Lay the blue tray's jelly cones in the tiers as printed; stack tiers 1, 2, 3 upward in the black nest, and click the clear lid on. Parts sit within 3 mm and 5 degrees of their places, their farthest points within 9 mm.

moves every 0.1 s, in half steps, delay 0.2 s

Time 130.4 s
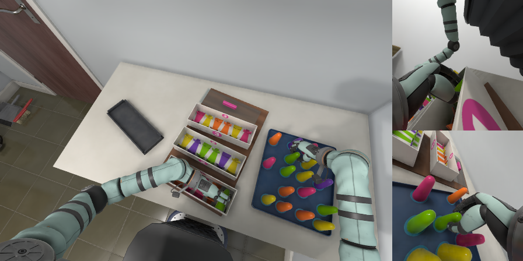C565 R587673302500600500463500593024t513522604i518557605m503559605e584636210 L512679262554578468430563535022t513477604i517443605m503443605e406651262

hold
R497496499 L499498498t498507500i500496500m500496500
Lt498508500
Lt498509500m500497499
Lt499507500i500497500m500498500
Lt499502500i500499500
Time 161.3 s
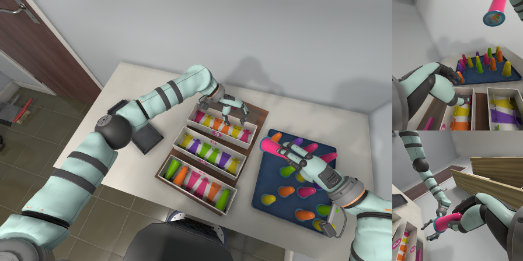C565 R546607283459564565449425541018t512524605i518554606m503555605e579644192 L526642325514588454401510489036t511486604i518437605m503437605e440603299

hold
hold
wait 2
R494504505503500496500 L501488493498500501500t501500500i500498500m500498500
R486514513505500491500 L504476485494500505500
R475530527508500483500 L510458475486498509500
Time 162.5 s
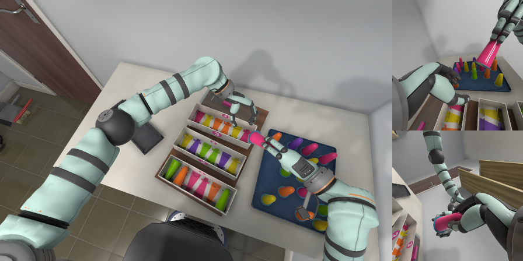C565 R538620294471563572436432534018t512524605i518554606m503555605e568651199 L531629316506580441401497486038t513486604i518435605m503435605e444595300

R485514511503500492500 L506500466493498503500
L501506478496500502500
R498498501501500497500 L499504487
hold
hold
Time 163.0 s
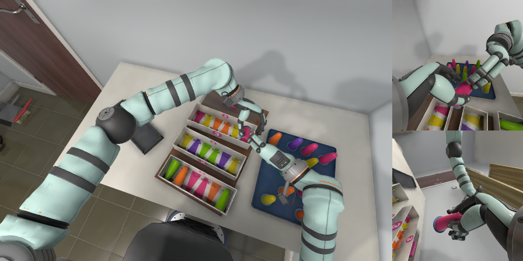C565 R535625299477562575430436531018t512524605i518554606m503555605e564653201 L534628307502575434402490485038t513486604i518435605m503435605e444595300

hold
L496498497t500495500i500505500m500505500
L496500495m500510500
Lt500495500i500505500m500505500
Lt500496500i500506500m500505500
Lt500496500m501500500
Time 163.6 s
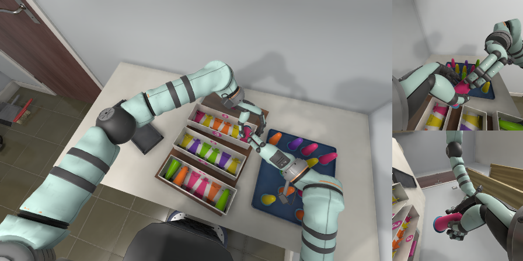C565 R535625299478562575429437531018t512524605i518554606m503555605e564652201 L533628306502575434402490485029t513482605i518439605m503441605e444595300

Lt500501500i500502500
Rt501508498i500495498m500498499 Lt500496499i500502499m500502499
Rt500503500i500498500m500499500 Lt501491498i500505498m500504499
R497494499t500499500i500501500m500501500 L499494498t501487497i500507498
Rt500499500i500501500m500501500
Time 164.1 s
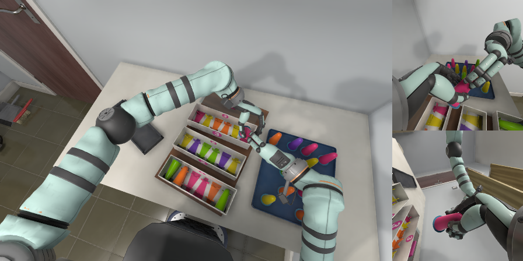C565 R535625299478562575429437531018t512524605i518554606m503555605e564652201 L533628306502575434402490485026t513480605i518443605m503442605e444595300

Rt500498500i500502500m500502500 Lt501488497i499507498m500505499
Rt500498500i500503500m500503500 Li499508498
R498496496t500495500i500506500m500506500
R498494492t501492500i500509500m500508500
R500488487 L496498497
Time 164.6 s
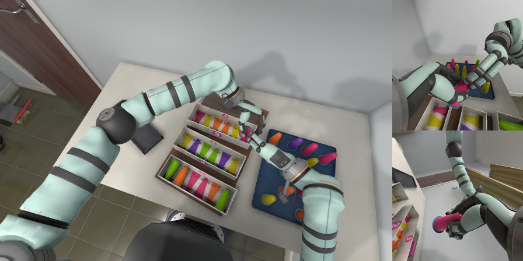C565 R535625299478562575429437531024t512521605i518557606m503558606e564652201 L534628306502575434402490485023t513479604i517444605m503443605e444595300

R506480475 L494498496502502499500
R510474464 L490500493504504500500
R521478459494502501500 L479510488509508500500
R531490457487506500500 L467518480513514500500
R544510462481508498500e534482464 L454526473518520500500
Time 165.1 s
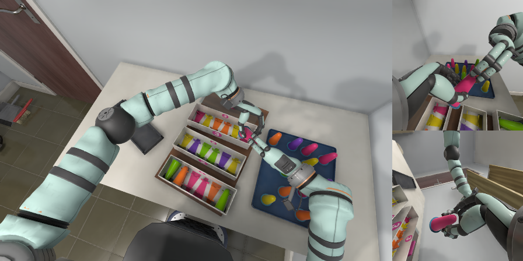C565 R537621293478563575429437532039t513514605i518565606m503565606e570650196 L532629305501577436401490487023t513479604i517444605m503443605e442596300

R551526467477510498500m501500500e531480463 L446532470522526501500
R558540473471512498500e533478462 L443536467524528500500
R563548475468514497500e534474464 L442536465524528500500
R563550475467514496500i500499500e533472467 L440538466525528502500
R563552475467514496500e529472473 L440538466525528502500
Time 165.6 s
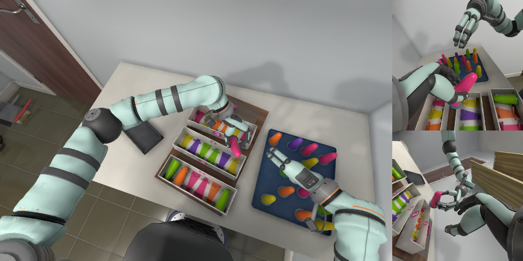C565 R551628284485578561432447551039t513514605i518565606m504565606e579645185 L519638298489588454401491507023t513479604i517444605m503443605e429600302

R564552477467514496500e529472478 L439538464525530502500
R564550477467514496500e529470482 L439538464523530502500
R564550477468514497500e526470485 L441538464523528502500
R564552477468514497500e524472489 L441538464525528502500
R564552477467514496500e522474496 L439538464524528500500
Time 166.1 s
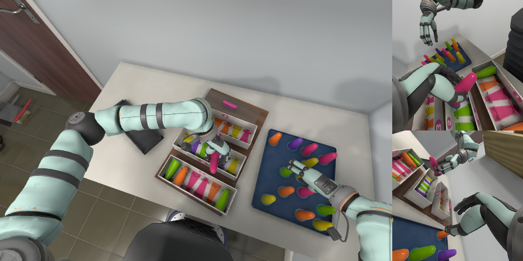C565 R570644276494593535439469573039t513514605i518564606m504565606e586637178 L503650290479596481406486530023t513479604i517444605m503443605e417604302

R560550477467514496500 L440538466524528500500
R554544479471512496500 L448534469521524501500
R547538482476510496500 L457526474516520501500
R534526488483508497500 L470516483512514501500
R521514492490506498500 L482508491507508501500
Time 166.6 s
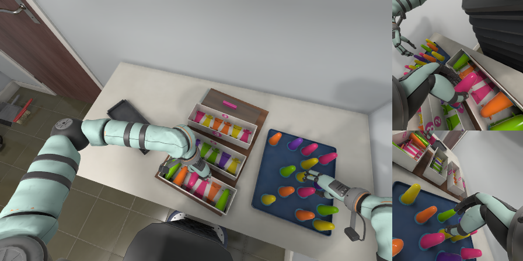C565 R587659270499600507449493586039t513514605i518564606m504565606e592630178 L488661282478597508415477548023t513479604i517444605m503443605e406608299

R506504495495502498500 L491502495
R499498498497500499500
hold
Lt500488497i500507499m500505498
hold
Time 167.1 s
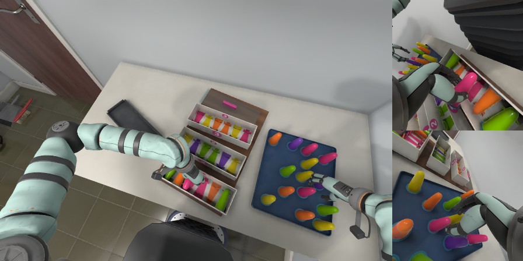C565 R592662268500600500451500587039t513514605i518564606m504565606e593629178 L485663280478597513418474552023t513479604i517444605m503443605e405608299

hold
R497506499t500506500i500494500m500494500 L499506498502502499500
R497516499 L499516498
R497528499t500506499m500494499 L499532498502502499500
R496538497t500505499i500495499m500498499 L499546498504502498500
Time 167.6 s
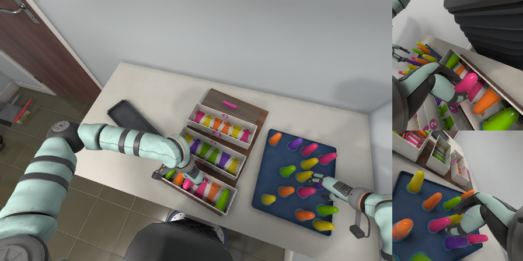C565 R592664268500600500451500587034t513516605i518562606m504562606e592630179 L485664280478597514419474552023t512479604i518444606m503443605e405609298

R496534497t500502500i500499500m500499500e481524502 L497552499
R497522499 L499546498
R497512499i500501500 L497532499
L496520497
R497498499 L498508496
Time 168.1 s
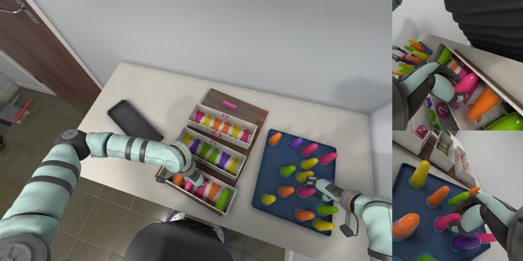C565 R591672268500600500451500587025t513521605i518558606m504559605e588635179 L485677280479596516419474552023t512479604i518444606m503443605e405617295

L499502498
hold
hold
R500498500t500504500i500497500m500497500
Rt500506500i500495500m500495500 L497500499
